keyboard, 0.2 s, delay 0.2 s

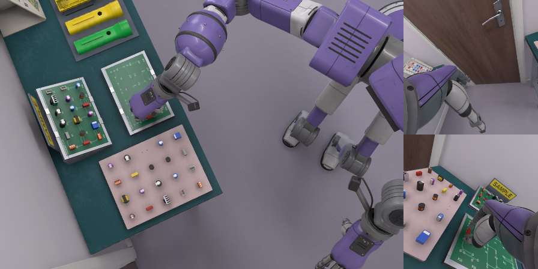R -126 1225 310, -4 100 -2, -91 -4 -41, 7, tips 15 31 124, 16 60 125, 6 44 65, -10 42 58. L 311 1028 -33, 0 100 0, 53 0 85, 96, tips 15 12 123, 21 -106 124, 4 -106 125, -13 -107 122. Base. Camera 2048, 2 98 21, 100 -2 0

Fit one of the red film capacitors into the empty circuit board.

R> x7 thumb -1 -2 0 index -1 3 1
